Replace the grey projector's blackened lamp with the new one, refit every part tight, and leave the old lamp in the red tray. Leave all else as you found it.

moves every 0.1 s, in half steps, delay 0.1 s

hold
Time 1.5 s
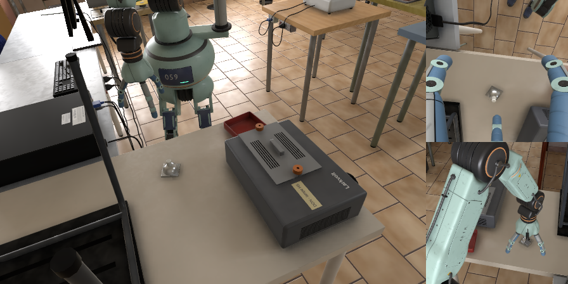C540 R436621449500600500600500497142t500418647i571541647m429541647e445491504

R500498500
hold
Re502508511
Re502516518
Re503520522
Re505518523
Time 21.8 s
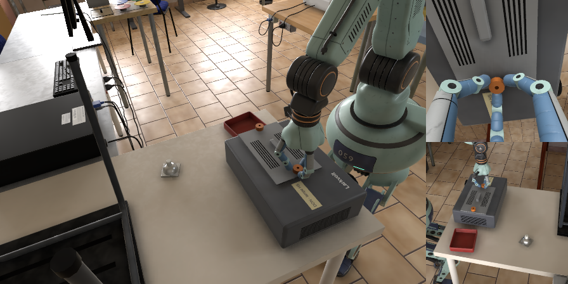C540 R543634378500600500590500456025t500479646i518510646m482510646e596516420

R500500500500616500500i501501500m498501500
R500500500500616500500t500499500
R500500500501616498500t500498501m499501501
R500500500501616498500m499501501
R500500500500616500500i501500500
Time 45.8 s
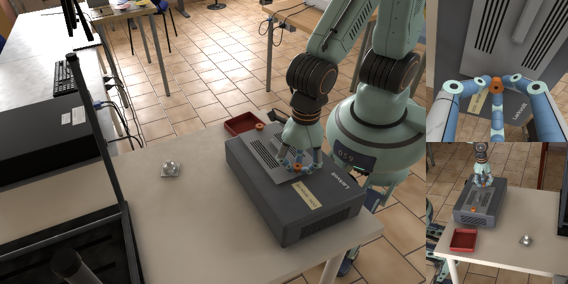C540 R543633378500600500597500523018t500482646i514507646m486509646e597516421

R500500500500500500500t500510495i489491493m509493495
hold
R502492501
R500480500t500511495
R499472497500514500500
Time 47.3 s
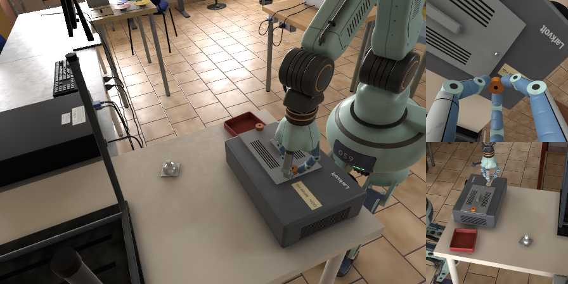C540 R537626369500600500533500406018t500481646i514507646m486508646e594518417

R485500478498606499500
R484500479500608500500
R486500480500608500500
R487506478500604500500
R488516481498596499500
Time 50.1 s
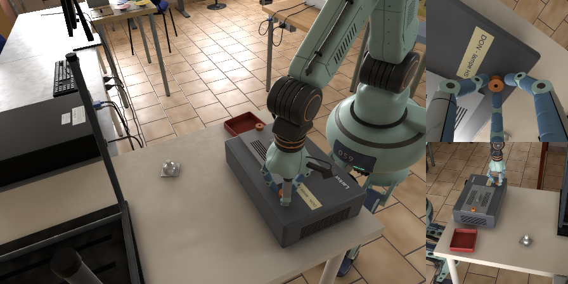C540 R530634360500600500407500464029t500477646i520511646m480511647e585523409

R498464525501530498500
R495484549500562500500
R495496568500588500500
R491500578500600500500
R492500582500604500500
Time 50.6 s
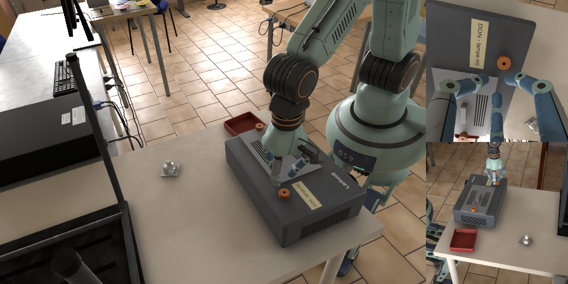C540 R530627370500600500400500508030t500477646i520511646m480511647e589519415

R494500581501606498500
R493500580501606498500
R493500580503606499500
R493500580502604501500
R493500580502604501500
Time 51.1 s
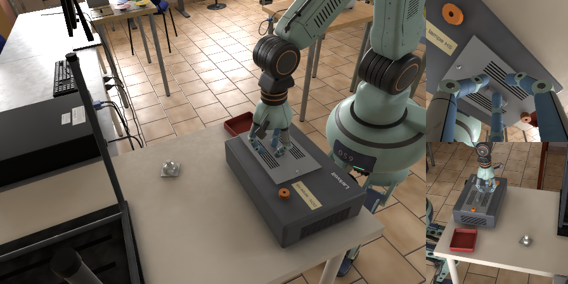C540 R528627392501600499455501589030t500477646i520511646m480511647e594516422

R492500582501606498500
R492500582501606498500
R493500580502604501500
R494500576502600501500
R496502560503580499500
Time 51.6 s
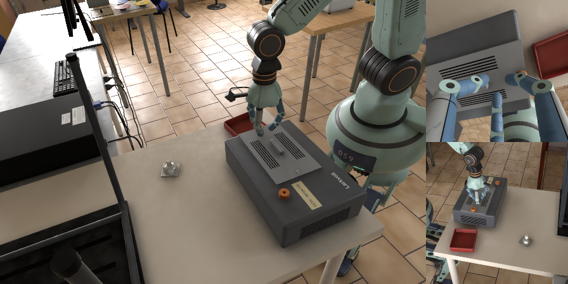C540 R526627415500600499551501586030t500477646i520511646m480511647e597515426

R497506537503550499500
R498508518502524501500
R500504506502510501500
hold
hold
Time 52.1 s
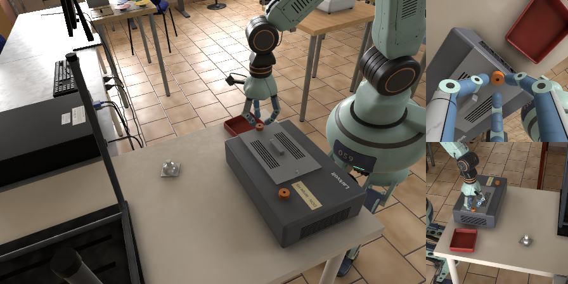C540 R525628425500600500583500556030t500477646i520511646m480511647e596515427

R500512500
R500524500t500504500i496498500m504498500
R500528500500498500500
R502526501t500504500m504498500
R500516500t500504500i496498500m505497500
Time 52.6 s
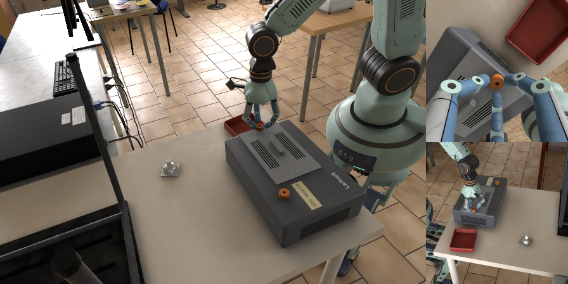C540 R525632425500600500582500557025t500480646i518510646m482510647e594515427

R500506500t500504500i496498500m500500499
R500502500500494500500t500501500i499500500m502499499
R500502500500480500500t500505497i493496496m509495495
R500500500500452500500t500510495i487492493m515491493
R500500500500424500500i487492493m515492493
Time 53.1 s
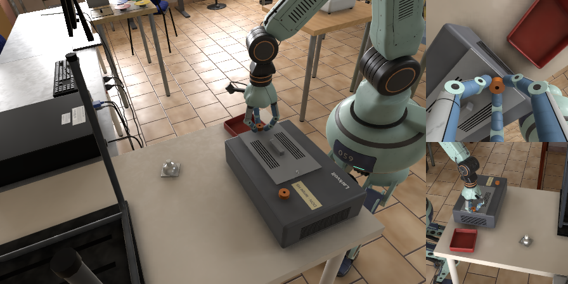C540 R525635425500600500578500562021t500482647i516510647m484509647e592516427

R500500500500404500500i488492493
R500498500500390500500i488491493m515493493
R500498500499386502500t500511494i486490491m516492491
R500500500499384502500t500513494i484489490m518491490
R500500500500384500500t500514493i483489489m519490489
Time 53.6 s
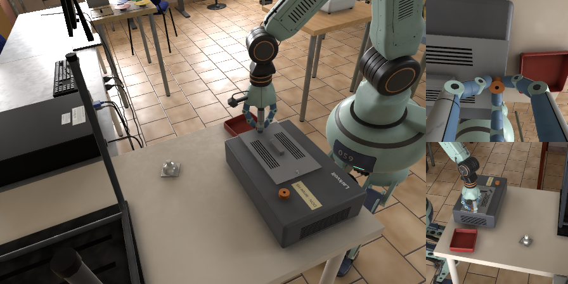C540 R526635425500600500498500600018t500483646i515509646m485508646e593516427

R500498500500384500500
R500498500500384500500
R500498500500384500500
R500498500500384500500
R500498500499384502500i484488490
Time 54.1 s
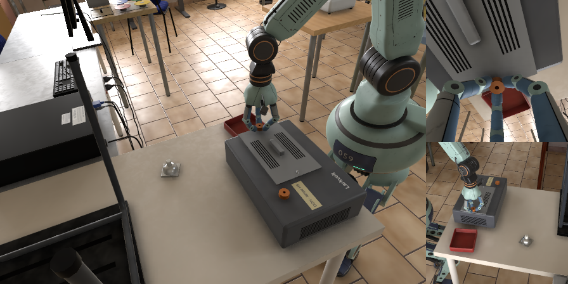C540 R525635425500600500410500543018t500483646i514509646m485508646e592516427

R501498498499384502500
R500498500502384501500
R502498501502384501500
R502498501500382500500
R502500501500384500500
